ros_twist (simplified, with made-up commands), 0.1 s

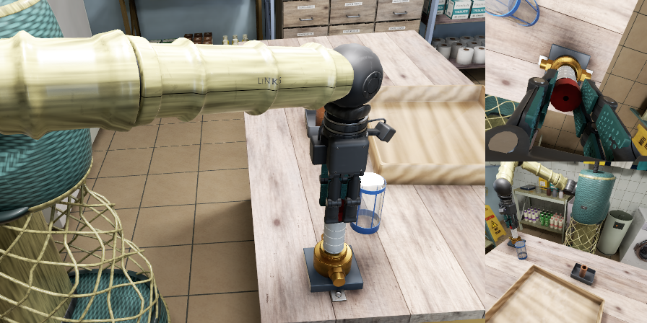R 769 -316 1025, -1 0 -100, 11 -99 0, 33. Camera 676 -893 1511, -9 82 -57, 100 7 -5

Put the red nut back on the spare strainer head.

twist: {linear: {x: -0.003, y: 0.003, z: -0.006}, angular: {x: 0.00, y: 0.00, z: 0.00}}
gripper: {position: 0.023}
